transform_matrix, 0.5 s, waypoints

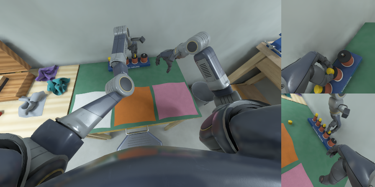R 506 -210 963, 0 1 -100, 87 49 0, 70, tips 15 4 125, 24 89 125, 6 89 125, -10 40 66, -22 39 59. L 705 -49 917, -2 -3 -100, -93 36 1, 12, tips 14 -31 124, 24 -57 126, 6 -58 125, -10 -43 56, -22 -42 51. Base. Head -8 61. Camera 99 -11 1394, 48 -7 -87, -14 -99 0
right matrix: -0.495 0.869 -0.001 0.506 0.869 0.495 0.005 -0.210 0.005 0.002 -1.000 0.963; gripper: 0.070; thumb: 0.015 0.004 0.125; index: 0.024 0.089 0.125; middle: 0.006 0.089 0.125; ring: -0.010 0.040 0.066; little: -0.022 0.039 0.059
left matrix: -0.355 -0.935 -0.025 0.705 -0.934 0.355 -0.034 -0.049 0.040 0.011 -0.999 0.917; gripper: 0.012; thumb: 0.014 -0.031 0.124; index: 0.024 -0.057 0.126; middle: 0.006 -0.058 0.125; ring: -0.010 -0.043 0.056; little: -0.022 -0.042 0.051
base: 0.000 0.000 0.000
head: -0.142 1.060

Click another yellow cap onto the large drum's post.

right matrix: -0.491 0.871 -0.008 0.506 0.871 0.491 0.005 -0.210 0.009 -0.004 -1.000 0.962; thumb: 0.014 0.005 0.124; index: 0.024 0.090 0.125; ring: -0.010 0.040 0.065; little: -0.021 0.039 0.058
left matrix: -0.355 -0.935 -0.028 0.705 -0.934 0.356 -0.032 -0.048 0.040 0.015 -0.999 0.908; gripper: 0.000; thumb: 0.020 -0.068 0.107; index: 0.019 -0.036 0.116; middle: 0.005 -0.042 0.116; ring: -0.011 -0.042 0.056; little: -0.021 -0.042 0.051
